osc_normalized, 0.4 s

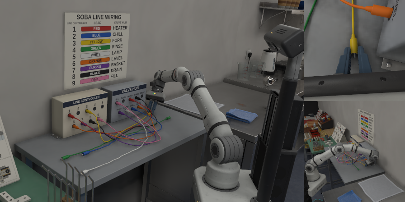R 383 -528 16, 21 55 -81, 93 -36 0, 13. Base. Camera 436 1271 681, -3 -95 -32, -100 0 9

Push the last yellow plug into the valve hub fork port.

[-0.017, 0.228, 0.041, 0.000, 0.000, 0.000, 0.99, 0.000, 0.000, 0.000]
